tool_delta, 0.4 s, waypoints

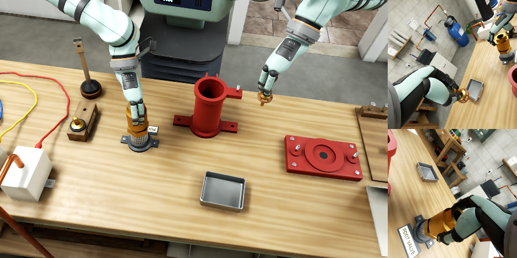R -104 661 528, -1 100 0, 25 0 -97, 56, tips 12 5 105, 18 74 106, 3 73 105. L 192 501 482, 0 100 0, 60 0 80, 6, tips 13 -30 104, 18 -49 105, 3 -47 105. Base. Camera 803, 5 81 59, 100 -7 0

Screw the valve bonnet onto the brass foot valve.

R498501500500501487491t500505499i500497499m501496500 L500500500500500500494t500493498i499505498m500504498 B500500500
